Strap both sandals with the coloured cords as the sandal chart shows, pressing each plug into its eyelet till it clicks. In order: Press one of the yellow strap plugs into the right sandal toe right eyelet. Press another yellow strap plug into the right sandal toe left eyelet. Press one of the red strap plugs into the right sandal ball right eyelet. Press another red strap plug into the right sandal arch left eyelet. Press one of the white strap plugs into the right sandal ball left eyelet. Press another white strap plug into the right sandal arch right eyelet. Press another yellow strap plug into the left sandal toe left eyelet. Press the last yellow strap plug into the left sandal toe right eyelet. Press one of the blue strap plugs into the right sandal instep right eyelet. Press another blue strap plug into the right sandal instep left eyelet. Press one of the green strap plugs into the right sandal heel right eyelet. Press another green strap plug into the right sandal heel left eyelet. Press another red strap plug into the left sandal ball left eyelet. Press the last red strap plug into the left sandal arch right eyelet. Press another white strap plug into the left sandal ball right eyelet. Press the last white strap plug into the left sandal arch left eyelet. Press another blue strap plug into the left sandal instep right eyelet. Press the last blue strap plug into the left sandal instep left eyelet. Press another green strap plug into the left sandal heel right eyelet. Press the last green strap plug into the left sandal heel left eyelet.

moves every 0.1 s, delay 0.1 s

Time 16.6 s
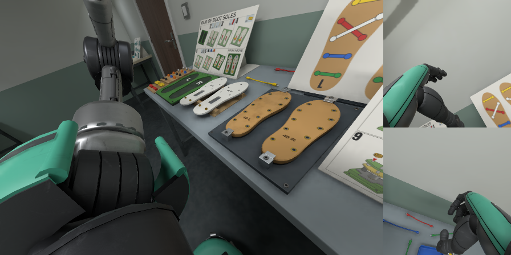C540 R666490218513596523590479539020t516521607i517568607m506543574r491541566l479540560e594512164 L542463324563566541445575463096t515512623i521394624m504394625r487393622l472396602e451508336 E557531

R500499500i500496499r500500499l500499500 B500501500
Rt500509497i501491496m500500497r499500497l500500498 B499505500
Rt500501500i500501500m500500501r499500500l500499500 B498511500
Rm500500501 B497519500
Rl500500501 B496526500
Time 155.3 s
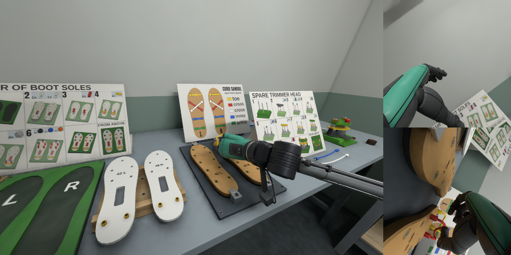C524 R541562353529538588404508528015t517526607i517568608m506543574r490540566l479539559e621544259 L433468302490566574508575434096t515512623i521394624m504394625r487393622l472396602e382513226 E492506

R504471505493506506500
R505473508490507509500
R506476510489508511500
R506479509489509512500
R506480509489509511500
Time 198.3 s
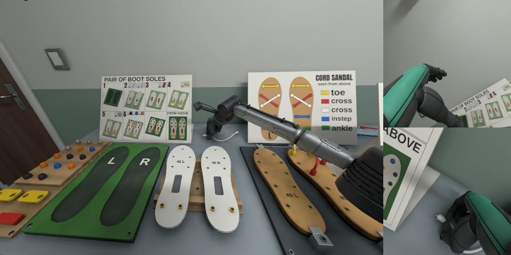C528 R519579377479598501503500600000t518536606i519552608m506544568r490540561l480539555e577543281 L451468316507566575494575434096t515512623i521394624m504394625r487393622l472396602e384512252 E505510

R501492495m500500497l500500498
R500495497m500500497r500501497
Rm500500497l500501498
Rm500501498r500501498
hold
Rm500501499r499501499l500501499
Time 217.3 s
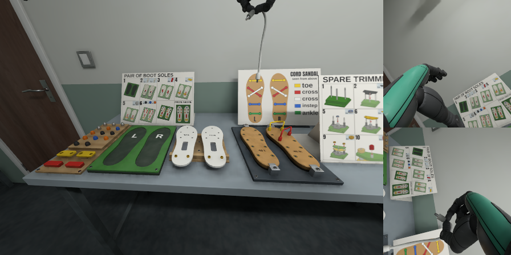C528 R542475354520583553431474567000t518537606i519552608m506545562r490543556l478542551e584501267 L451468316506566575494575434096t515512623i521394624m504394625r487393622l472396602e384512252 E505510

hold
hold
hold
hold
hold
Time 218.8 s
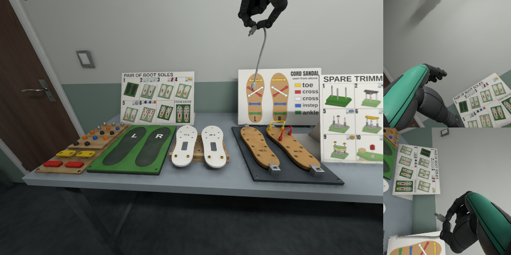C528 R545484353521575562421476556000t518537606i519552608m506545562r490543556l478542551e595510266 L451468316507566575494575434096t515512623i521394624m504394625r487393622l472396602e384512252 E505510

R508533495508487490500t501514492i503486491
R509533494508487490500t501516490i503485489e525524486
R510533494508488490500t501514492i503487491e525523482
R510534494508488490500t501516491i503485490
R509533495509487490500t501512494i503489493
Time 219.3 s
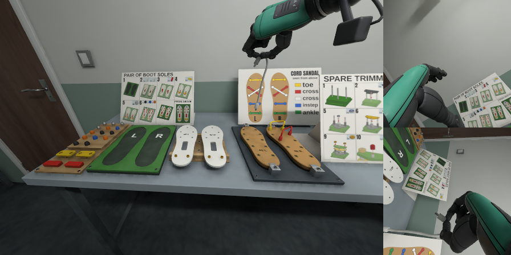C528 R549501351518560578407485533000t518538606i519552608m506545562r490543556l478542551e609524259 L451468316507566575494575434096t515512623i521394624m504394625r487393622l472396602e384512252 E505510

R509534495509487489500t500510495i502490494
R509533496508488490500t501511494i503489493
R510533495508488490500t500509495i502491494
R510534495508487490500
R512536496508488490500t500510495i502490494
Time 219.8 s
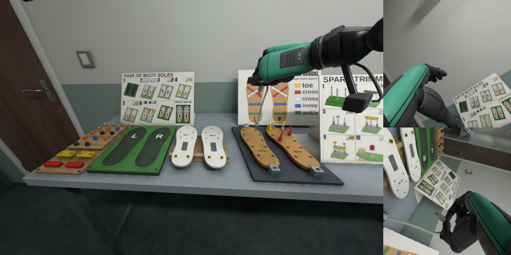C528 R554519349508543590400501508000t518538606i519552608m506545562r490543556l478542551e620538247 L451468316507566575494575434096t515512623i521394624m504394625r487393622l472396602e384512252 E505510

R518539501507490492500t500509495i502491494
R525541507505493494500e510512479
R531539514503496497500e506509486
R534533521
R536527527
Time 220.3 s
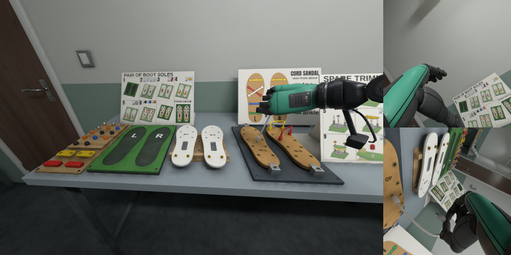C528 R564537351500534594401512496000t518538606i519553608m506545562r490543556l478542551e624543238 L451467316507566575494575434096t515512623i521394624m504394625r487393622l472396602e385512252 E505510

R535523530499500499500
R533521529
R530519527t500510495i502490494
R524515521t500509495i502491494
R517511515
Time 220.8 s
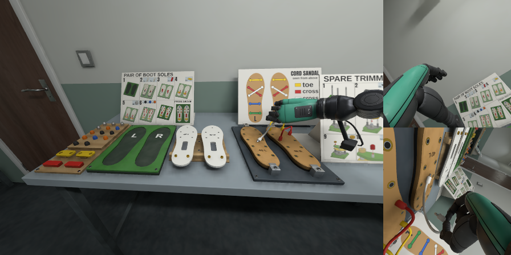C528 R583550366500534594401512495000t518538606i519553608m506545562r490543556l478542551e620549245 L451467316506566575494575434096t515512623i521394624m504394625r487393622l472396602e385512252 E505510

R509506508t500510495i502490494
Rt500509495i502491494
hold
hold
hold
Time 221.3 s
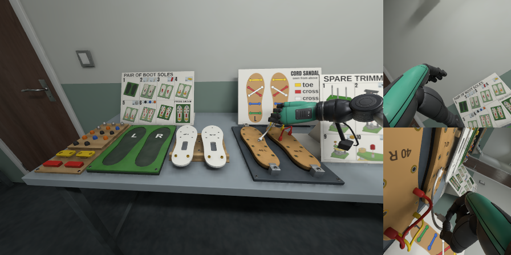C528 R586553369500534594401512495000t518538606i519553608m506545562r490543556l478542551e619550247 L451467316507566575494575434096t515512623i521394624m504394625r487393622l472396602e385512252 E505510

R500505500501500500500
R500511500
R500518500
R500521500e501504497
R500519500
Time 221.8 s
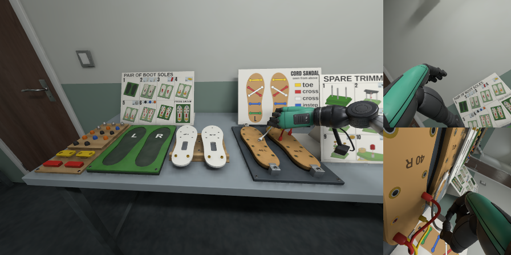C528 R586558370500533594401513495000t518538606i519553608m506545562r490543556l478542551e619552246 L451467316507566575494575434096t515512623i521394624m504394625r487393622l472396602e385512252 E505510

R500514500
R500509500
R500506500
R501503499
R501502498
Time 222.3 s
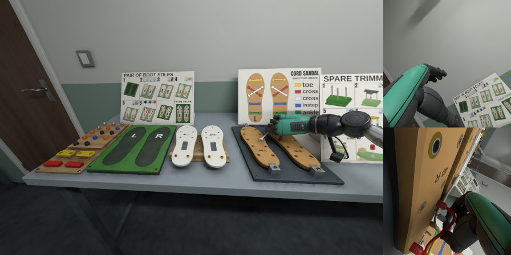C528 R586564370500534594401512495000t518538606i519553608m506545562r490543556l478542551e619554245 L451467316507566575494575434096t515512623i521394624m504394625r487393622l472396602e384512252 E505510

R501501497
R501502497
R500503496
R500503496t500511494i502489493
R500503497t501513493i503488492
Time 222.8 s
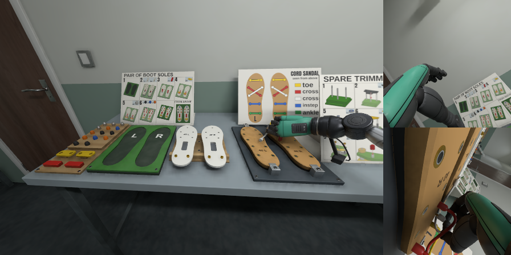C528 R586564368500533594401513496000t518538606i519553608m506545562r490543556l478542551e620554244 L451467316507566575494575434096t515512623i521394624m504394625r487393622l472396602e385512252 E505510

R500503498t501515491i503486490
Rt501516490i503484489
Rt502518488i504483487
Rt502519488i504482487
hold
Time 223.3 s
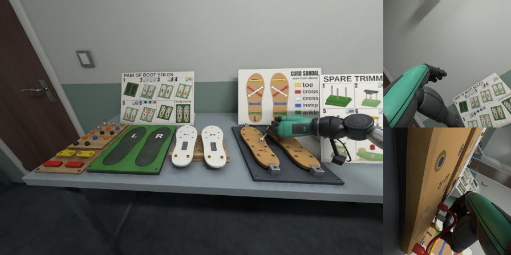C528 R586564368500533594401513496000t518538607i519552608m506545562r490543556l478542551e620554243 L451467316507566575494575434096t515512623i521394624m504394625r487393622l472396602e385512252 E505510

hold
Ri504482486
hold
hold
hold
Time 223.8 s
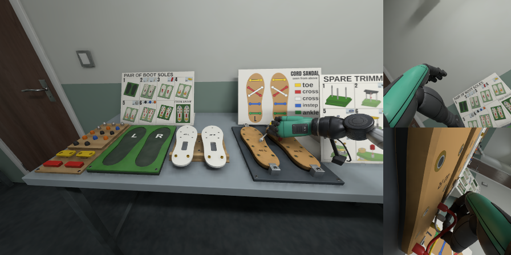C528 R586564368500533594401513496000t518538607i519552609m506545562r490543556l478542551e620554243 L451467316507566575494575434096t515512623i521394624m504394625r487393622l472396602e385512252 E505510

R499505499
R500507499
R500509498
R500510498
R500512498
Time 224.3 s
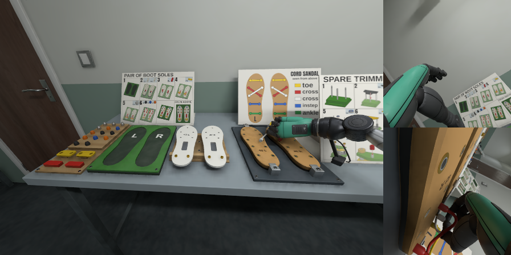C528 R587565368500532595401512496000t518538607i519552609m506545562r490543556l478542551e620554243 L451467316507566575494575434096t515512623i521394624m504394625r487393622l472396602e385512252 E505510

R500513499
R500513499t502519487
hold
hold
hold
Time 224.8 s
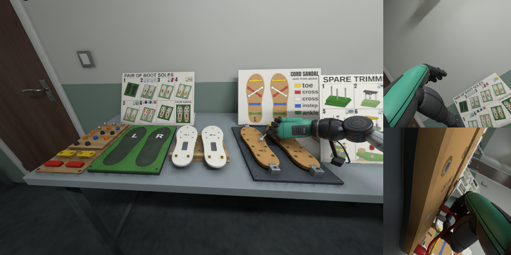C528 R587565368500532595401512496000t518538607i519553609m506545562r490543556l478542551e620555243 L451468316507566575494575434096t515512623i521394624m504394625r487393622l472396602e385512252 E505510

R501509498
R502507497
R502508496
R502509496
R501511497
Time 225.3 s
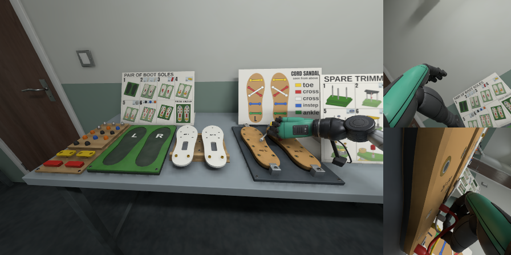C528 R587565367500532595401512496000t518538607i519553609m506545562r490543556l478542551e620554242 L451468316507566575494575434096t515512623i521394624m504394625r487393622l472396602e385512252 E505510

R501512498
R501514498
R501515498
hold
hold
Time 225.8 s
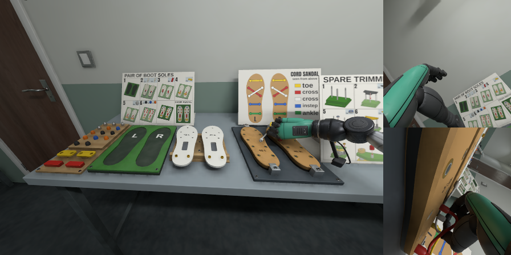C528 R587565368500531595401512496000t518538607i519553609m506545562r490543556l478542551e620555243 L451468316507566575494575434096t515512623i521394624m504394625r487393622l472396602e385512252 E505510

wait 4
R499511501
R498507503
R498508503
R499509502
R499510500
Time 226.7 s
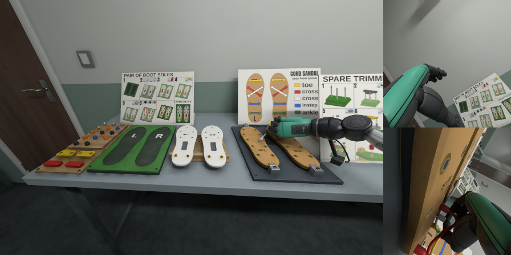C528 R586565369500533595401512496000t518538607i519553609m506545562r490543556l478542551e619555244 L451467316507566575494575434096t515512623i521394624m504394625r487393622l472396602e385512252 E505510

R500512499
R500513499
R500514499
hold
hold
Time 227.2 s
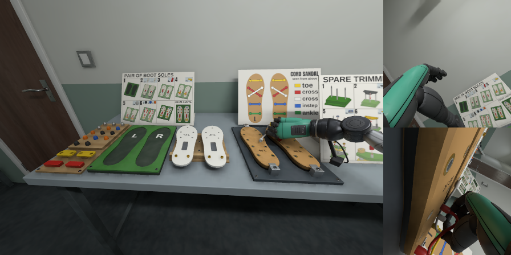C528 R586566369500532595401512496000t518538607i519553609m506545562r490543556l478542551e620555244 L451467316507566575494575434096t515512623i521394624m504394625r487393622l472396602e385512252 E505510

hold
hold
R500509499
R500504499
R500499499
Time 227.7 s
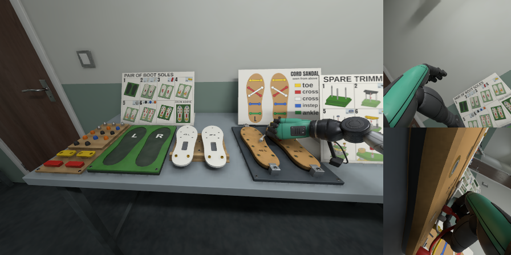C528 R586566369500532595401513496000t518538607i519553609m506545562r490543556l478542551e620555244 L451467316507566575494575434096t515512623i521394624m504394625r487393622l472396602e385512252 E505510

R500498499t502513491i503488490m500500502r500499502l500499501
Rt500502497i500500497m500499507r500499503l500499503
Rt500494501i499508499m500500507r500498508l501498507
Rt500493502i499509500m500499509r500499505
Rt499493501i499508500
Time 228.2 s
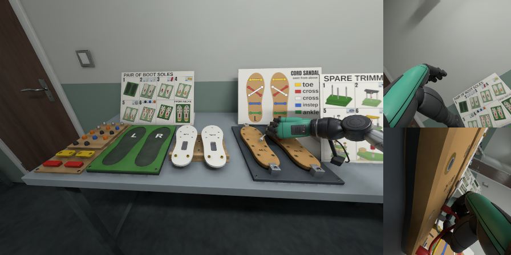C528 R586566368500534594401513495000t518536606i518557607m506544569r490541561l478540556e619555243 L451467316506566575494575434096t515512623i521394624m504394625r487393622l472396602e385512252 E505510

Ri499504500m500499504r500500502l500500502
Rt500499499i500501500m500500502l500500502
R501500500t500498499i500502500r500500502
R501498497t500495500i499505500r500500502
R500495494
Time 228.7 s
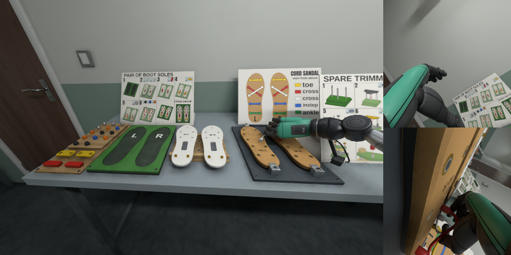C528 R586566368500534594401513495007t517531606i518563608m506543574r490541564l478539559e619555243 L451467316507566575494575434096t515512623i521394624m504394625r487393622l472396602e385512252 E505510

R500491491r500499501
R499485490499500500500i500501500
R498478494497501501500e503487498
R494473498495502502500
R491477501490504503500
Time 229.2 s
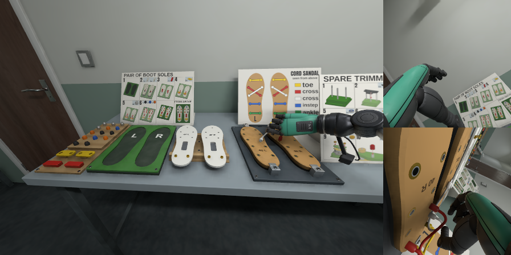C528 R586560365500535594401512496014t517526607i517568608m506543574r490540566l479539560e621552241 L451467316507566575494575434096t515512623i521394624m504394625r487393622l472396602e384512252 E505510

R487486502485505504500
R485491502483507505500
R485493502483507505500
R487494502484507505500
R488495502485506504500
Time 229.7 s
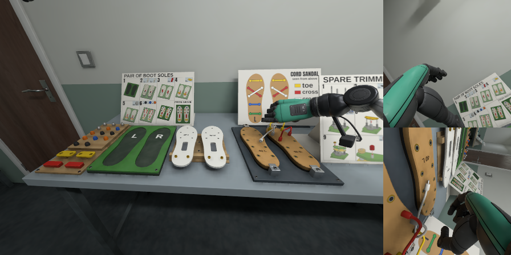C528 R580553365506557582400505504014t517526607i517568608m506543574r490540566l479539560e618546249 L451468316506566575494575434096t515512623i521394624m504394625r487393622l472396602e384512252 E505510

R490496501488505503500
R492498501491503503500
hold
R499499500
R500499499500500500500
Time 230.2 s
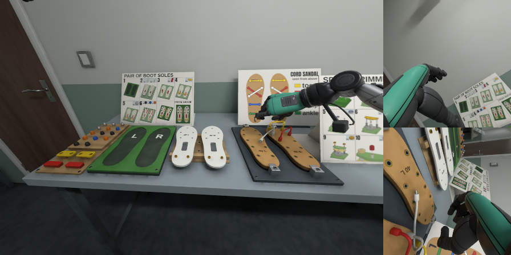C528 R576552365507572569401500510014t517526607i517568608m506543574r490540566l479539560e614542255 L451468316507566575494575434096t515512623i521394624m504394625r487393622l472396602e384512252 E505510

hold
R500500500499501500500
R499501500496502501500
R499503499493503502500
R498505499489506504500
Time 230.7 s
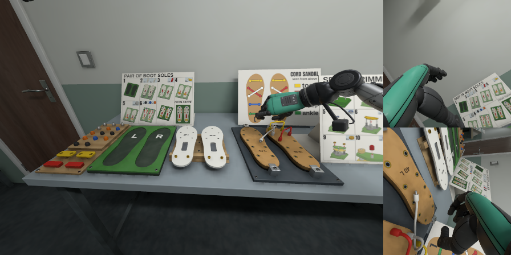C528 R575552365508573568401500512014t517526607i517568608m506543574r490540566l479539560e614542256 L451468316507566575494575434096t515512623i521394624m504394625r487393622l472396602e384512252 E505510

R499506499486507505500e493493509
R498506499485508505500e492491510
R498506499485508505500
R498505499485508505500
R499506498485508505500
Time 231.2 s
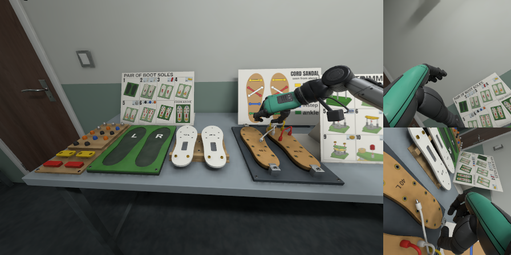C528 R575556364508588547403496524014t517526607i517568608m506543574r490540566l479539560e610539260 L451468316506566575494575434096t515512623i521394624m504394625r487393622l472396602e384512252 E505510

R499506498485508505500
R499507499485508506500
R498507499485507506500 L500500500
R498507499485507505500
R499507499485508505500
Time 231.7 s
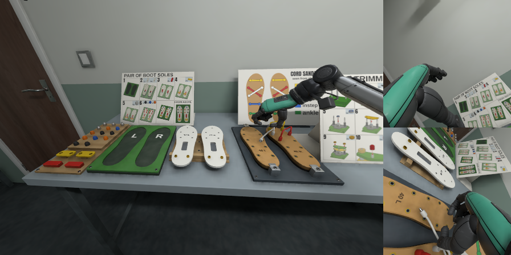C528 R574560362503598521408494539014t517526607i517568608m506543574r490540566l479539560e604537266 L451468316506566575494575434096t515512623i521394624m504394625r487393622l472396602e384512252 E505510

R500507499485508505500
R500507499486507504500
R499506500487506504500
R499504500490505503500
R499503499492504502500
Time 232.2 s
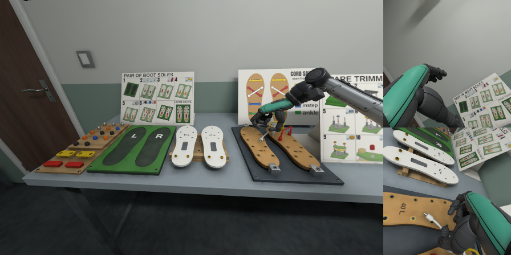C528 R573564361495600495414498551014t517526607i517568608m506543574r490540566l479539560e595535273 L451468316506566575494575434096t515512623i521394624m504394625r487393622l472396602e384512252 E505510

R500502499496503501500
hold
R501500500500500500500
hold
hold
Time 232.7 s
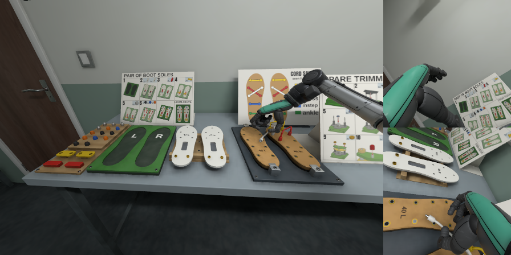C528 R573565361493599488416500555014t517526607i517568608m506543574r490540566l479539560e591534275 L451468316507566575494575434096t515512623i521394624m504394625r487393622l472396602e384512252 E505510

R498506496t500503500i500497500
R496512493499499501500t500502499i500498499
R496517491t500508497i501493497m500500498r500500498l500500498
R496515492499500501500t500503500i500497500m499500500r500500501l501500500
R497510495499500501500t501503499i501495499m500500499r500500499l500500499
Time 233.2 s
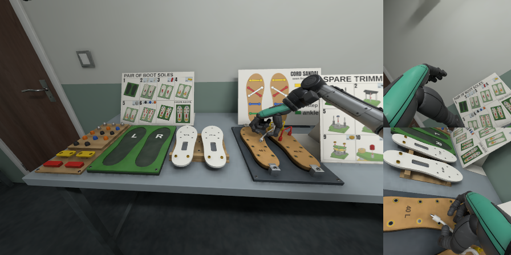C528 R571569358492599487416500554010t517529606i518565607m506543574r490540566l478539559e595538273 L451468316507566575494575434096t515512623i521394624m504394625r487393622l472396602e384512252 E505510

Rt500497502i500500502m500500501r500500501l500500501
Rt500499500i500498500
Rt500505498i501494498m500500498r500501498l500500498
Rt500501500i500501500m500500501r500500501l501500500
R500501499t500499501m500500501r500500501
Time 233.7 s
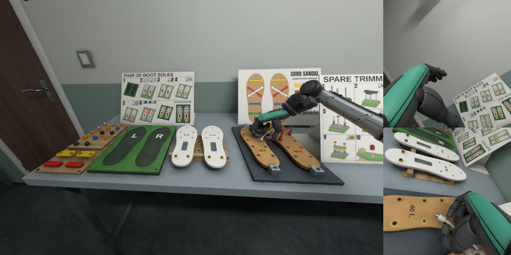C528 R571572357491599486416500554005t518532606i518560607m506543573r490540565l478539559e597540272 L451468316507566575494575434096t515512623i521394624m504394625r487393622l472396602e384512252 E505510

hold
R500502500l500500501e501497499
R500502500
R501502500
hold
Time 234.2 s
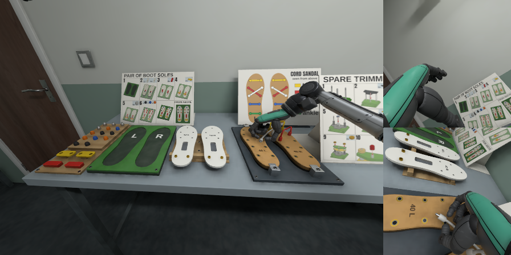C528 R571572357491599487416500554007t517531606i518563607m506543574r490540566l479539560e597539271 L451468316507566575494575434096t515512623i521394624m504394625r487393622l472396602e384512252 E505510

R500502500
R500502500
R500500500
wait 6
Rt500503500i500498500
Rt500505500i500496500
